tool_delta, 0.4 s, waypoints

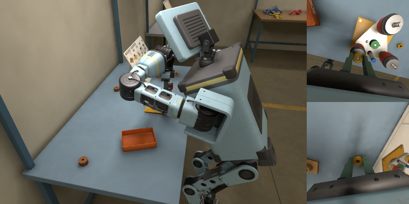R 35 759 1511, 1 100 0, -94 1 -34, 28. L 66 607 1045, 0 100 0, 14 0 99, 28. Base. Camera 774, -1 56 83, 100 1 0

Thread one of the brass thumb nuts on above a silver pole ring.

R500500500500500500490 L500500500500500596490 B500500500
